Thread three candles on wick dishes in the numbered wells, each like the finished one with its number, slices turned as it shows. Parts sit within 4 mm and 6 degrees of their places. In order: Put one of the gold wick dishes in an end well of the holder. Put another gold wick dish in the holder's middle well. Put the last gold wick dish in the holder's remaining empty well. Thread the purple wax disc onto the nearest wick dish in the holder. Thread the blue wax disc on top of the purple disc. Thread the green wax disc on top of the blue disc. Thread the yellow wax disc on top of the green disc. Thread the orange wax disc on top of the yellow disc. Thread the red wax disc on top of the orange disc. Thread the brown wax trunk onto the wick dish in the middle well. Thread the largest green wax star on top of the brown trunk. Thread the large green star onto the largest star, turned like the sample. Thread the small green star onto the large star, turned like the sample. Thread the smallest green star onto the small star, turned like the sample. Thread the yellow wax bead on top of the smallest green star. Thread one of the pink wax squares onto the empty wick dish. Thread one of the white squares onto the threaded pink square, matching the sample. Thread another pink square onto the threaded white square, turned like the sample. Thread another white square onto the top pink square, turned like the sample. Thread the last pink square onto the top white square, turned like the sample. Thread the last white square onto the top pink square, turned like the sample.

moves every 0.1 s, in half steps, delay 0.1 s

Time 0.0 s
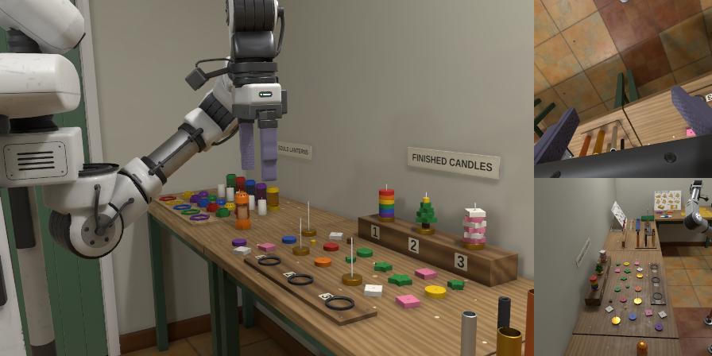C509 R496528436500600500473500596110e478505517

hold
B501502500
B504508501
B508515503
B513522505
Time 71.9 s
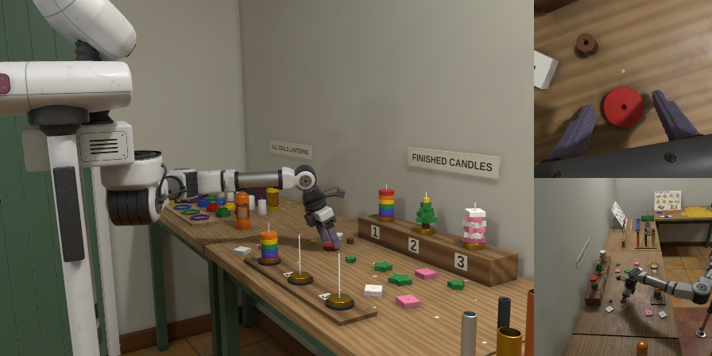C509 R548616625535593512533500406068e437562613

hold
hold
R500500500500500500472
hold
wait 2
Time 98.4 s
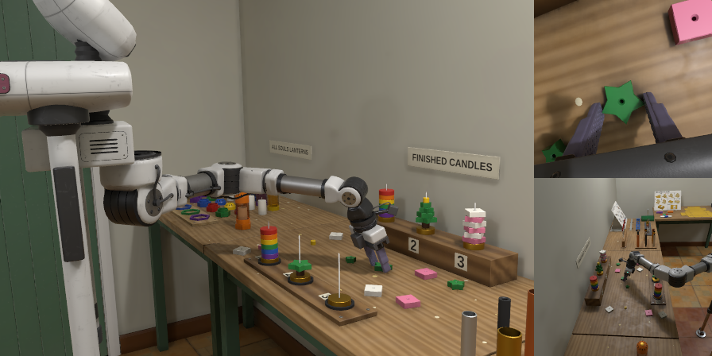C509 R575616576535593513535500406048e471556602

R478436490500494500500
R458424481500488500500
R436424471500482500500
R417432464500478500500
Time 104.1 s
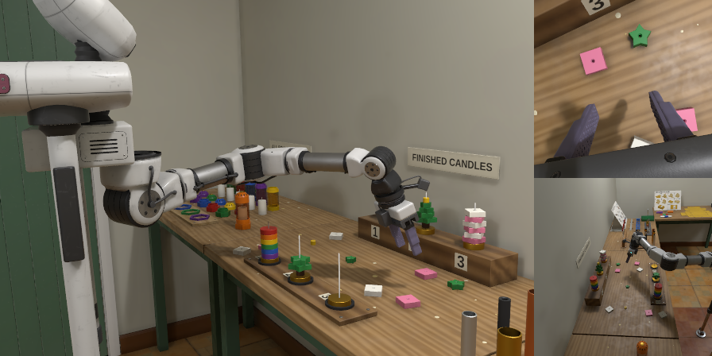C509 R592597543536593508524500403061e492546584

R609542487502516499500
R599540489502514499500
R574532490501510497500
R548520494501506497500
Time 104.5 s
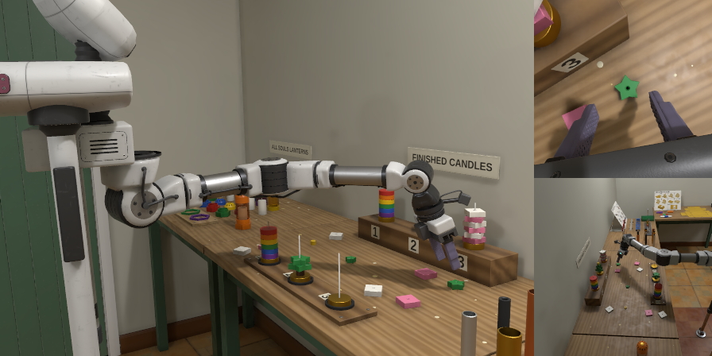C509 R612605541537593505514500401061e505552567

R525510499
hold
hold
hold
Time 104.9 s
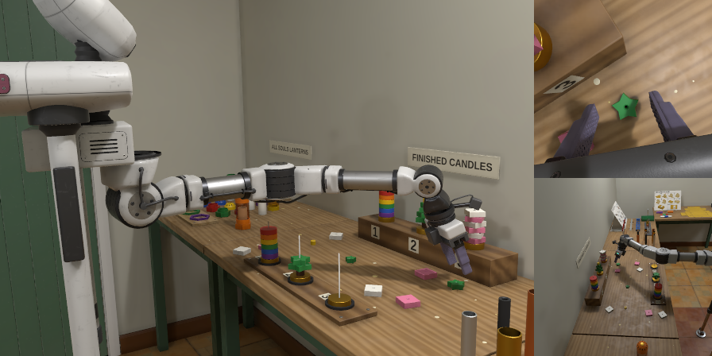C509 R615606541537593505512500401061e507553563

R503516501
R503532501
R502542499
R500542500500502500500
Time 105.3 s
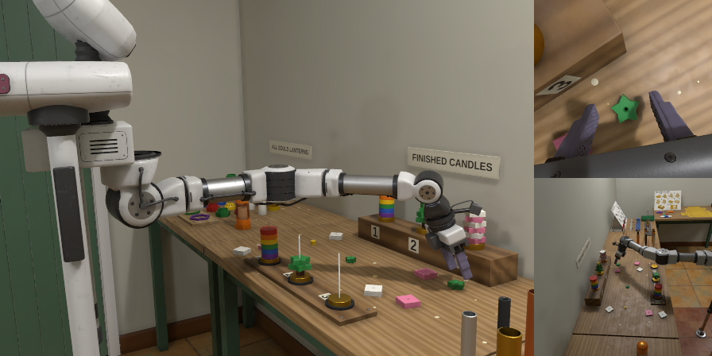C509 R616612541537593505513500401061e507555563

R500534500
R500524500
hold
R500504500
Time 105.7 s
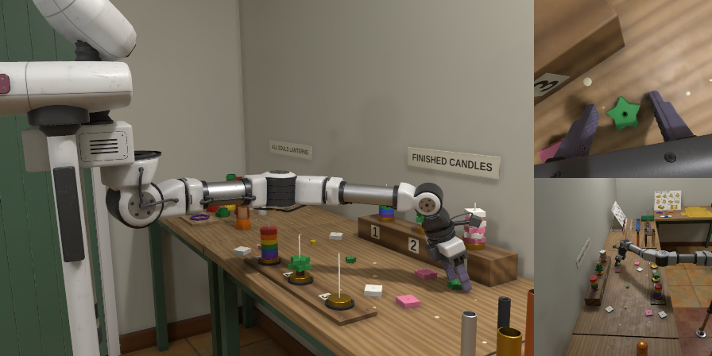C509 R616617541537593505512500401061e507558563

hold
R500500500500500500471
hold
hold
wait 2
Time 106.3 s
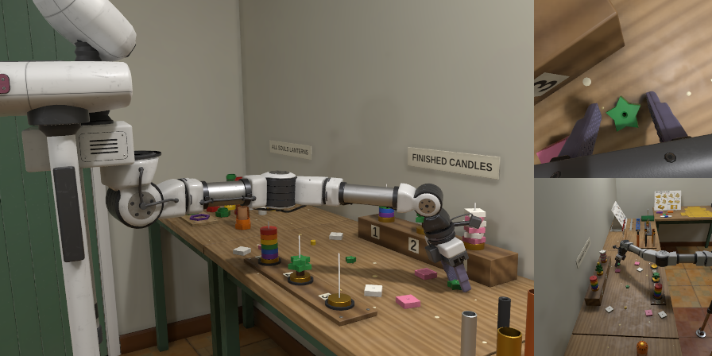C509 R616617541537593505512500401041e507558563

hold
hold
hold
R498480501
R494456501500498500500
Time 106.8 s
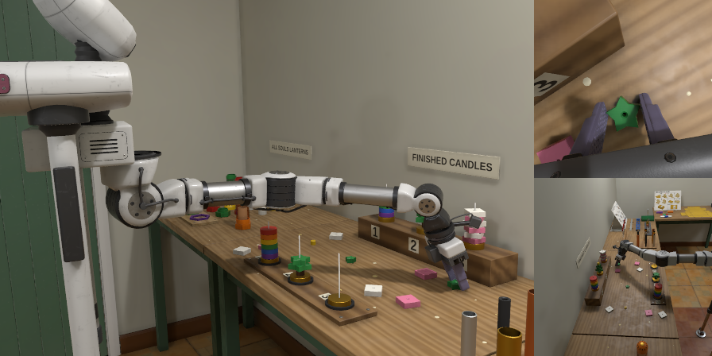C509 R616616541537593505512500401039e507557563

R471436506500494500500
R442428509500488500500
R413436515498482501500
R394448518498478501500e441468583
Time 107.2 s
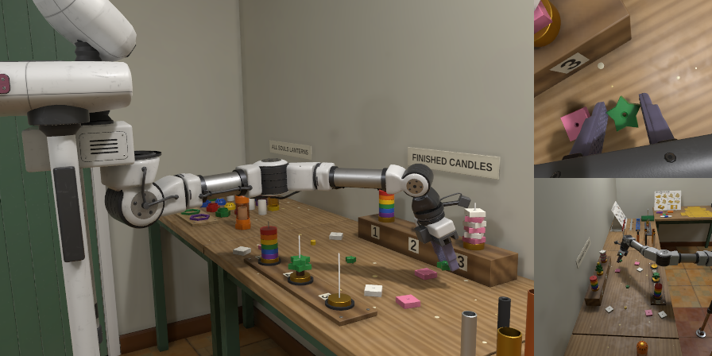C509 R604602543537592508520500402039e500549575

R386456520500474500500e436474579
R385458519501470502500e434470568
R385458519499470503500e437462555
R385460519499468503500e438462547
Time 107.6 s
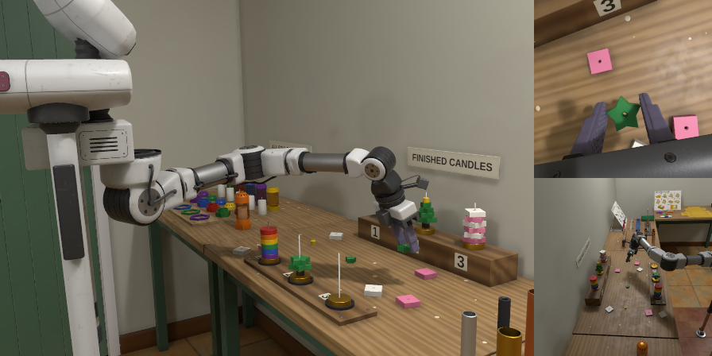C509 R580592547535592515540500408039e485542590

R385458519499468503500e437464543
R385458519499470503500e434470542
R383464520501472502500e431474540
R383470520501472502500e429476537
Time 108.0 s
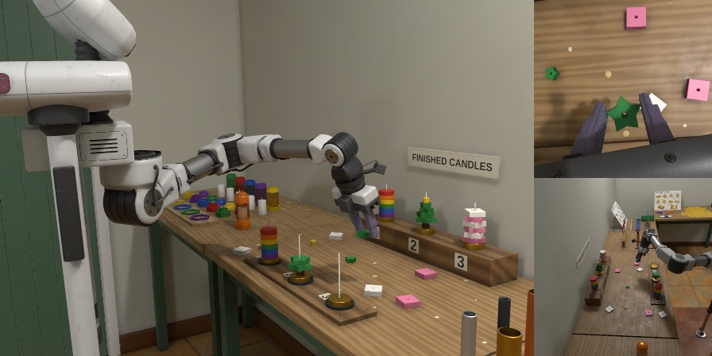C509 R555584551531592522559500419039e471535600

R387480518500476500500e427480533
R397488516498482501500
R421494513499488503500
R449498508499492503500
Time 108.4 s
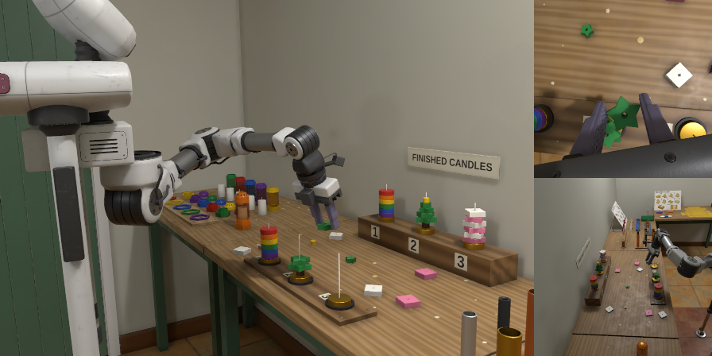C509 R533580554528592526569499428039e456532606

R474502504
hold
hold
hold
R482500502
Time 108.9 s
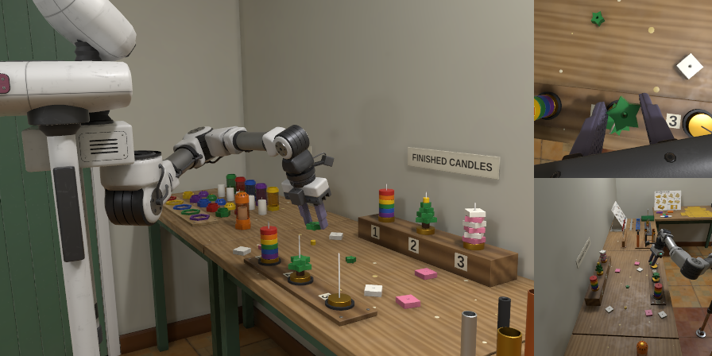C509 R530581555526593526571500429039e454532606

R466502502
R459506502
R461508501
R472510501
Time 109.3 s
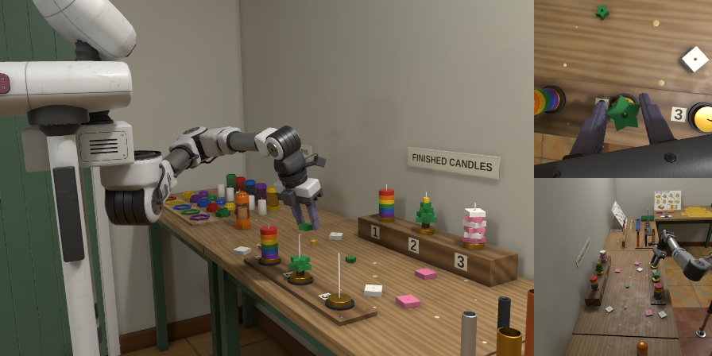C509 R523581555527593526570500429039e448532608

R487512501
R496516500
R498522501
R500532500
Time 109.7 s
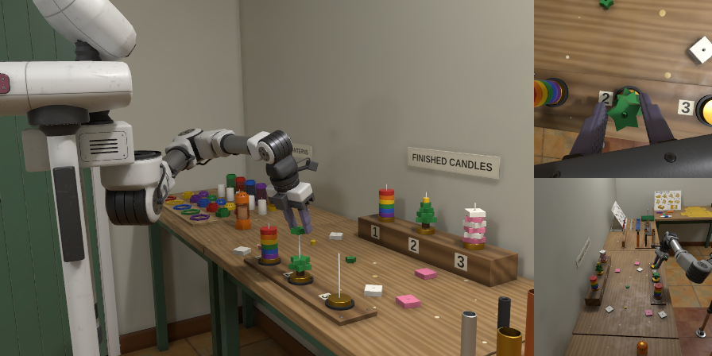C509 R520584555526593526571500429039e446534609

R500540500
R500548500
R500552500
R502542499
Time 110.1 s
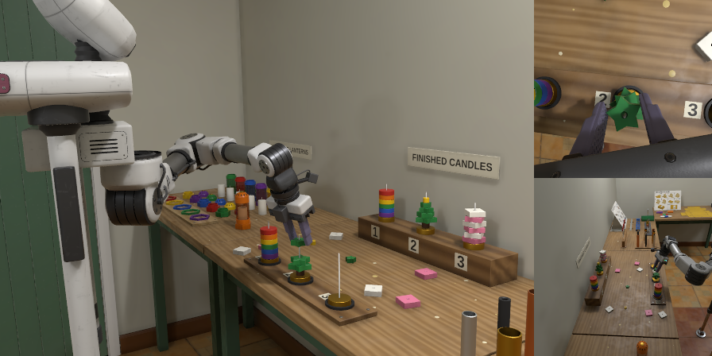C509 R520594555526593526571500429039e447538610

R499526498500500500513
R499512498
R500504500
hold
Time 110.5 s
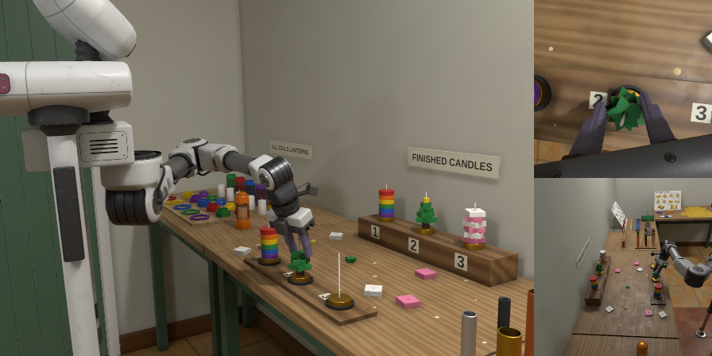C509 R520599555526593526571500429052e448540610

hold
hold
R502480503
R511462510
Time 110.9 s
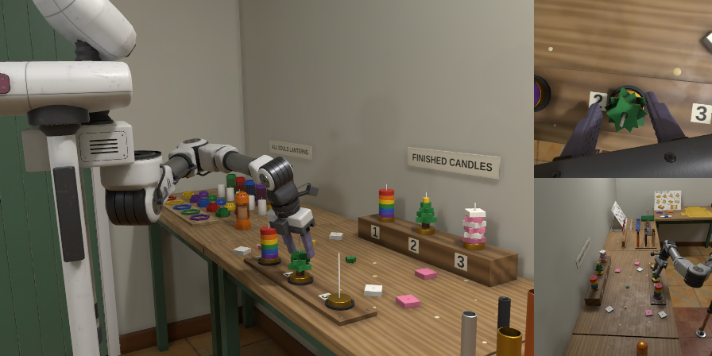C509 R520597555526593526571500429052e447539610

R531464532500502500500
R554478558
R572502576500504500500
R582522584500506500500
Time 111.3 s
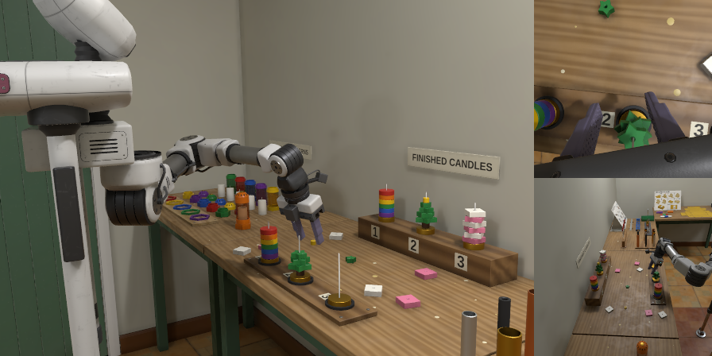C509 R531593566527593526569500428052e447539610

R584536587500508500500
R583544585502508499500
R577544580
R570540572501504497500
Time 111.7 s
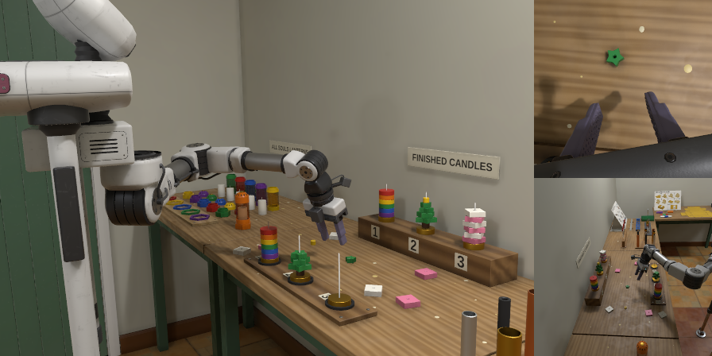C509 R549601585528593525566500425052e451545610

R554530554
R536522536500502500500
R518510517
hold
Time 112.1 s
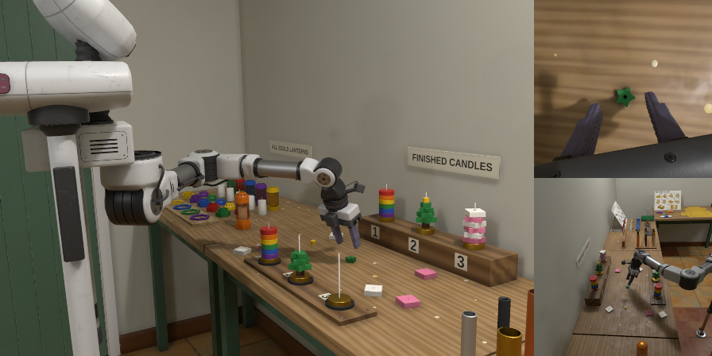C509 R557606593528593524565500424052e455548609

R500500500
hold
R500504500
R499516498
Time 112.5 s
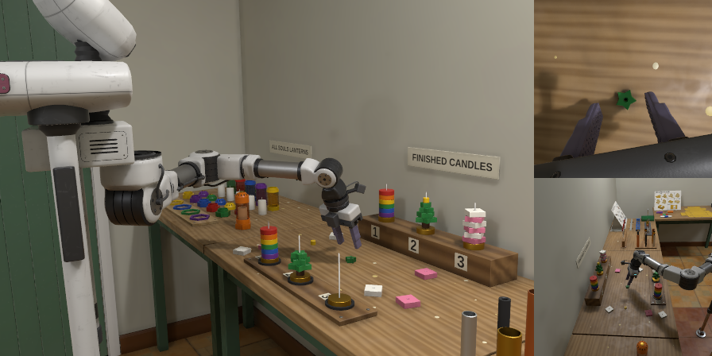C509 R557606594528593524565500424052e455548609

R499530498500502500500
R499540498
R500542500
R502534499
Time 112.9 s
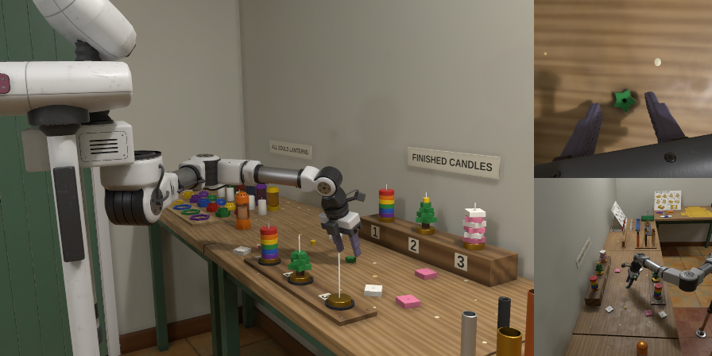C509 R557614593528593524564500423052e455552609

R500526500
R500512500
hold
hold
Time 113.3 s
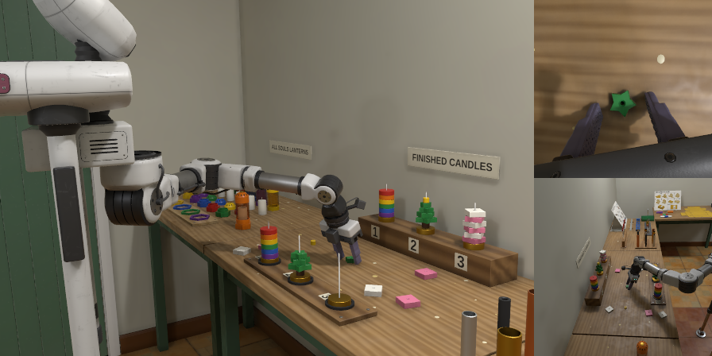C509 R557617593528593524564500423052e455554609

R500500500500500500471
hold
hold
hold
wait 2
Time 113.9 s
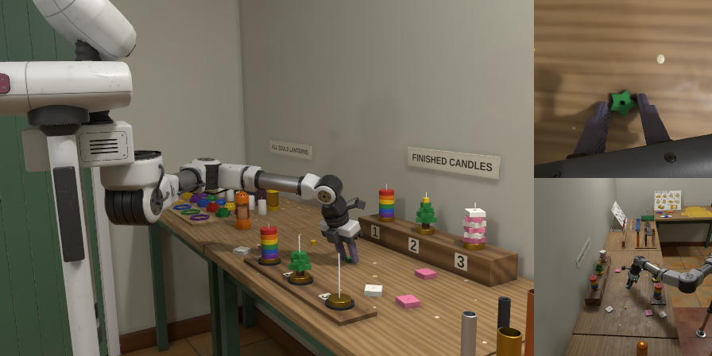C509 R557617593528593524564500423029e455554609

hold
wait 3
R499476498
R494450494
R476426477500498500500
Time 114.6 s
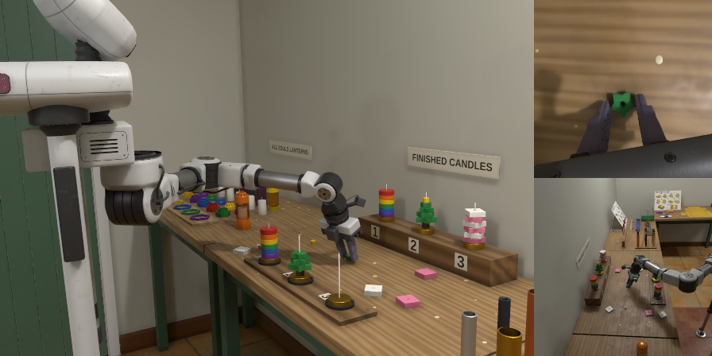C509 R557612593529593524564500423029e455551609

R457416456500496500500
R440416436500496500500e474458504
R428424424500494500500
R422430419500492500500
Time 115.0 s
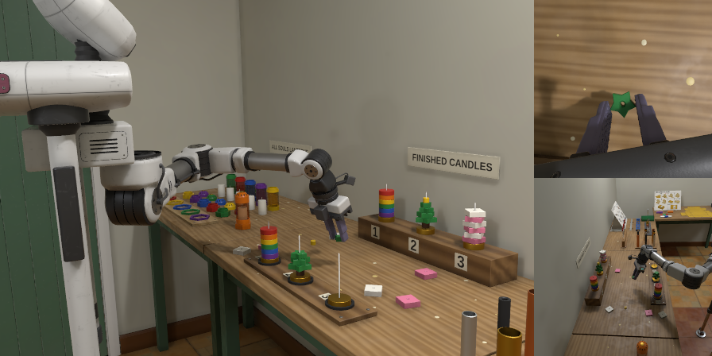C509 R545594580529592525567500425029e449542610

R419432418498492501500
R422444419499494503500
R425458424501496502500
R441476438500496500500
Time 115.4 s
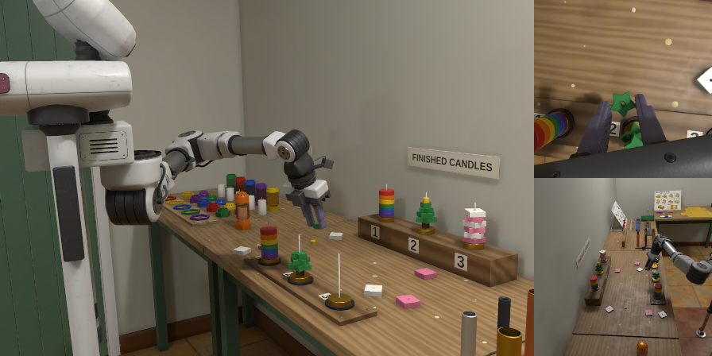C509 R528582563528592527570500428029e446533609

R460490457
R479498478
hold
hold
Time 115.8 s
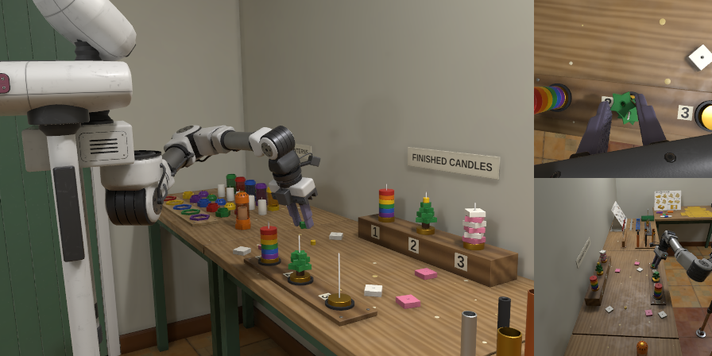C509 R522581557527593527571500429029e446531609

hold
R493502493500496500500
R484502486500492500500
R481504481500492500500
R482506483500492500500
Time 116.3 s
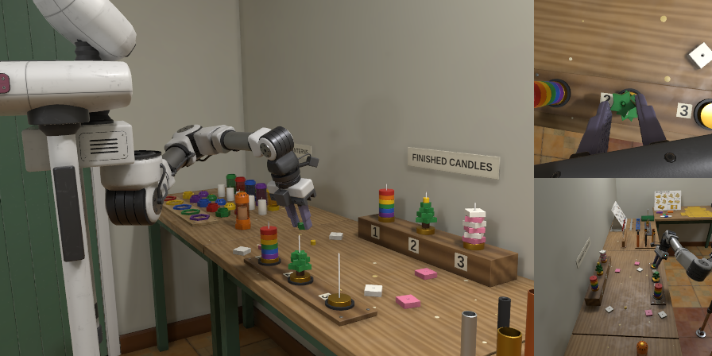C509 R521581555526593527573500431029e446530608

R488510488501494502500
R494512494
R499516498500498500500
R500520500
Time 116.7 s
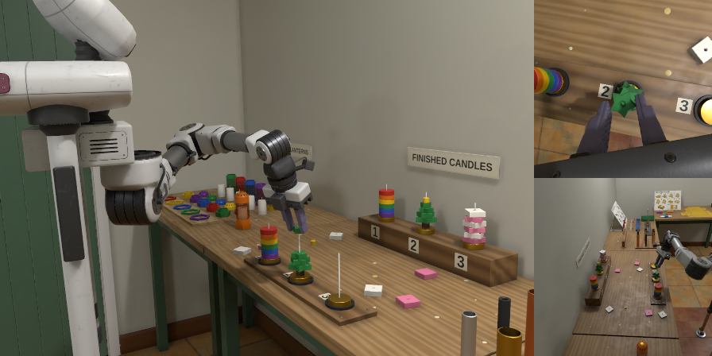C509 R518583553525593529575500434029e448530608

R500526500
R500530500
R500536500
R499538498
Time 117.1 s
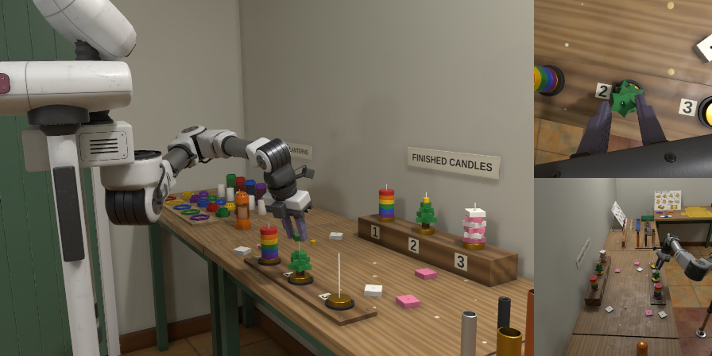C509 R518589553525593529576500435029e449533608

R500530500
R500520500500500500513
hold
hold
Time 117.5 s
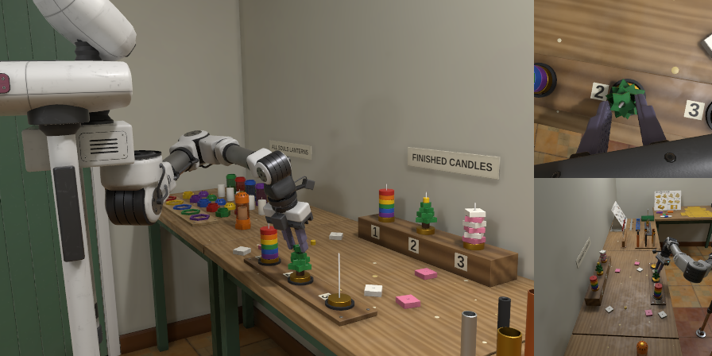C509 R518595553525593529576500435029e450535608

hold
hold
hold
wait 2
R501482502
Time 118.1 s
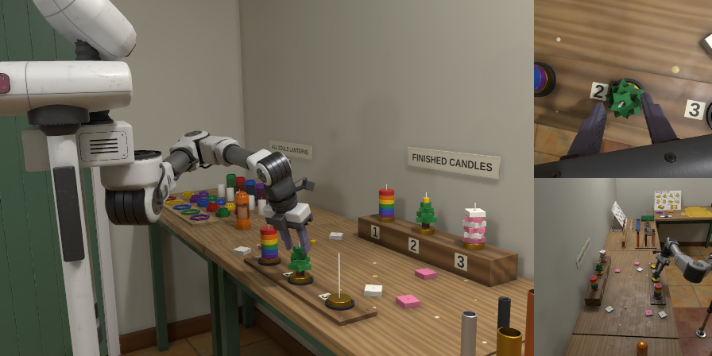C509 R518595553525593529576500435042e450535608

R502464508500500500495e489492502
R506464536500502500500
R513474567500504500500
R520488593500506500500
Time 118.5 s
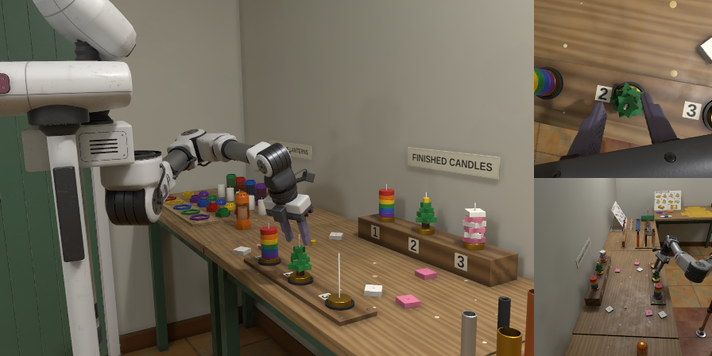C509 R519589558525592529575500434037e443534610

R523502610500508500500
R523512617500510500500
R524518616500512500500
R524526616500512500500
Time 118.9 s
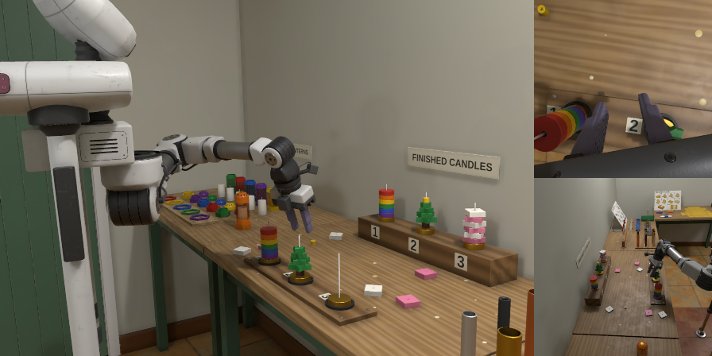C509 R523589578526593527571500430037e432538612

R523532615500512500500
R522534613502512499500
R524534612502512499500
R524534612500512500500
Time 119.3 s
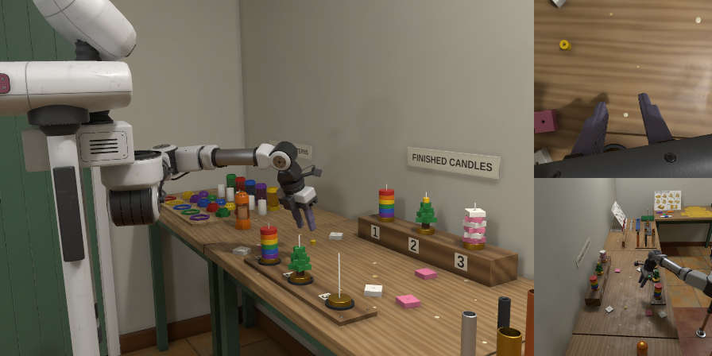C509 R529596607529593524564500423037e424546614

R524534612500510500500
R522532606500508500500
R521530592501508497500
R517522570501506497500
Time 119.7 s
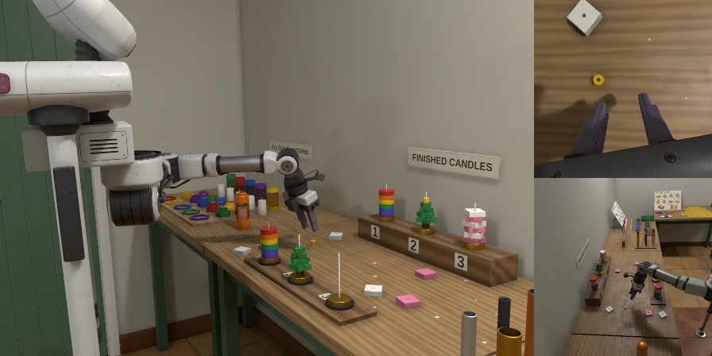C509 R534603631530593521558500419037e426552614

R511514545
R508506521
hold
hold
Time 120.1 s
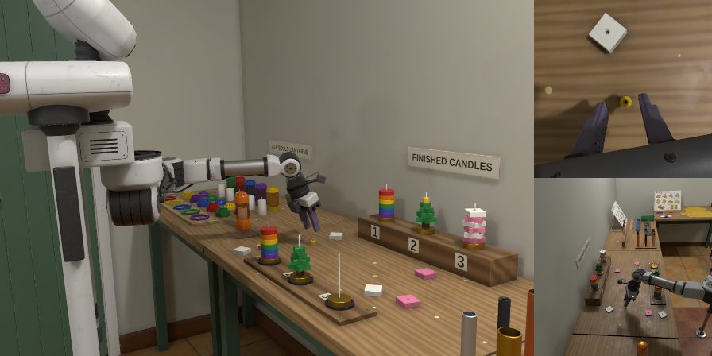C509 R536606639531593521557500418037e428553614

hold
hold
R500516500
R500532500
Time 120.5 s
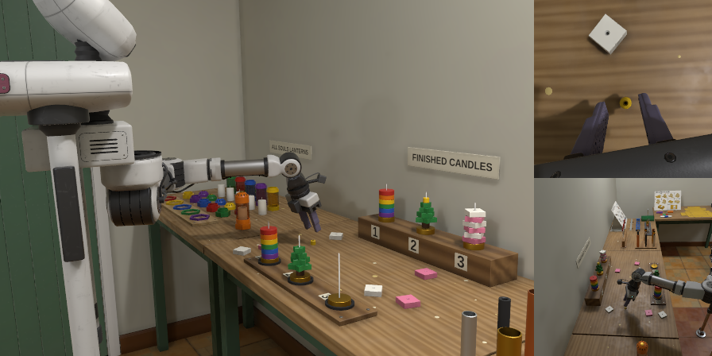C509 R536607639531593521557500418037e428554614

R500542500
R500542500
R499534498
R501522497
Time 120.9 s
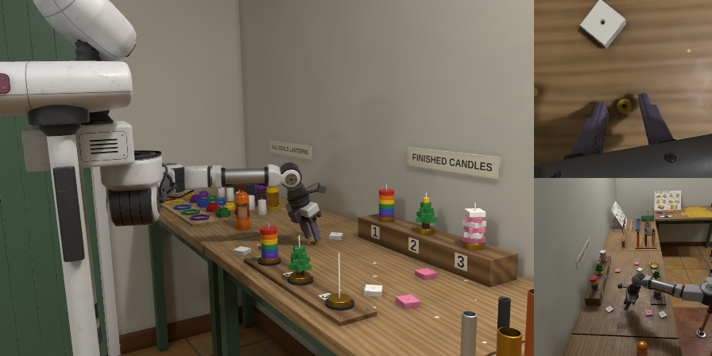C509 R536616639531593521557500418037e428558614

R500512500
hold
hold
R500498500500500500475
hold
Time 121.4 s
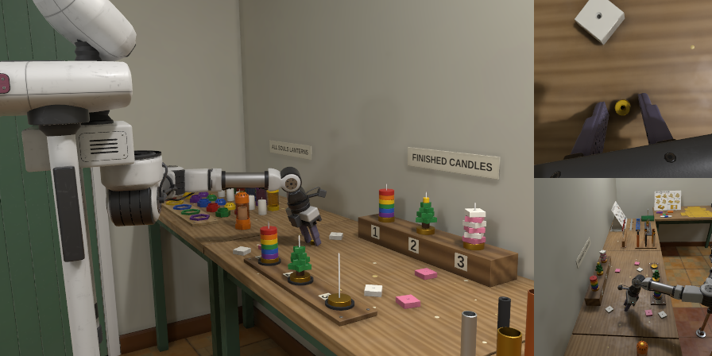C509 R536617639531593521557500418037e428559614

R500500500
hold
hold
hold
